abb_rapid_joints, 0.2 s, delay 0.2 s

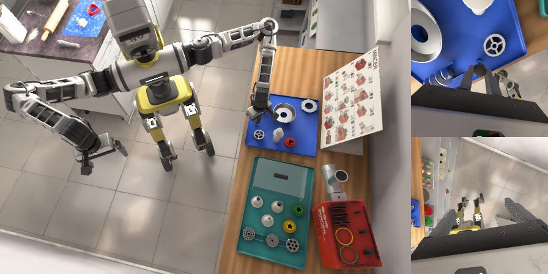R joints 149 42 -125 94 -49 97 -138, 404 -230 1259, 0 0 -100, 0 -100 0, 110. L joints 100 95 -122 123 -103 72 45, 289 399 916, 0 0 -100, 25 -97 0, 26. Torso joints 474. Base. Camera 829 55 2076, -42 6 -90, 32 94 -9
T_ROB_R: MoveAbsJ [148.6,41.6,-125.0,94.1,-49.1,96.9,-138.5], vmax, fine, tool0;
T_ROB_R: g_MoveTo 110.0;
T_ROB_L: MoveAbsJ [100.5,95.1,-122.0,123.1,-103.0,72.4,44.8], vmax, fine, tool0;
T_ROB_L: g_MoveTo 25.9;
Set_torso [473.6];
Set_base [0.0,0.0,0.0];

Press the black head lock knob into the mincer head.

T_ROB_L: MoveAbsJ [104.6,90.4,-114.1,118.0,-93.7,84.2,54.9], vmax, fine, tool0;
T_ROB_L: g_MoveTo 0.0;
Set_base [0.2,0.0,0.0];
